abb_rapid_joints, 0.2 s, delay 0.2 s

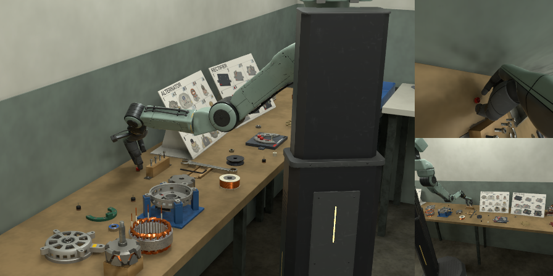R joints -61 40 49 -37 -70 45, 515 559 33, 9 -22 -97, 95 32 2, 14, tips 19 32 149, 20 80 150, 8 52 89, -13 48 80. Torso joints 725. Base. Camera -1744 479 884, 95 -8 -32, -8 -100 0
MoveAbsJ [-61.3,40.0,48.6,-36.6,-70.2,45.4], vmax, fine, tool0;
g_MoveTo 14.4;
Set_thumb [19.3,32.3,148.6];
Set_index [20.2,79.8,149.7];
Set_middle [8.4,51.8,89.2];
Set_ring [-13.4,48.5,79.7];
Set_torso [725.4];
Set_base [0.0,0.0,0.0];

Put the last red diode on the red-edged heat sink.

MoveAbsJ [-61.3,40.3,46.0,-37.2,-67.9,47.0], vmax, fine, tool0;
Set_thumb [19.2,32.2,148.5];
Set_index [19.8,79.4,149.6];
Set_middle [8.3,51.9,89.4];
Set_ring [-13.4,48.5,79.8];
Set_base [0.2,0.0,0.0];
